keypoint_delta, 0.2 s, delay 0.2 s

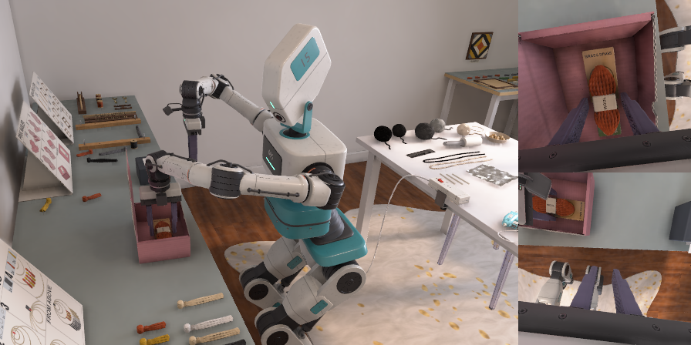R -211 705 1461, 0 100 -1, -27 1 96, 30. L -289 873 1246, 0 100 0, 96 0 29, 63. Base. Camera 907, 2 46 89, 100 -4 0

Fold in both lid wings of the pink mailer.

R453478489492500496522502491 L501433494495500500504500503 B500500500
